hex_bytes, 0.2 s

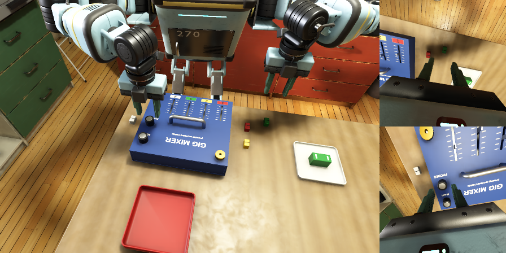R -108 478 464, 1 100 2, 98 0 -17, 42. L 263 445 526, -1 100 0, 98 1 -19, 42. Base. Camera 1420, 2 76 65, 100 -2 0

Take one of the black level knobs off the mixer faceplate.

8028038BB8177DF7E39E08008008008008008009DF800800800
